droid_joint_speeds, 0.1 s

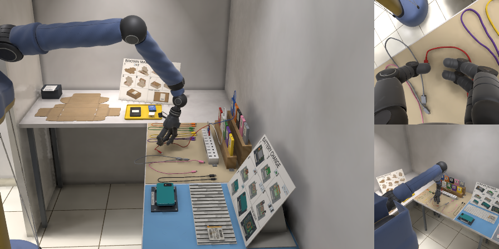R joints 35 105 -87 84 -48 33 104, 214 -917 40, -6 32 -95, 86 -46 -21, 25, tips 0 -24 158, 15 23 160, -15 23 160. Torso joints 849. Base. Camera -1654 -1013 1012, 91 -1 -42, 0 -100 3

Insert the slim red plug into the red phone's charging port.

[-0.19, 0.36, -0.05, 0.90, 0.70, -1.18, 0.67, 0.86, 0.000, 0.011, 0.002, 0.000, -0.012, -0.006, 0.000, 0.000, 0.000, -0.009, 0.000, 0.000, 0.00]
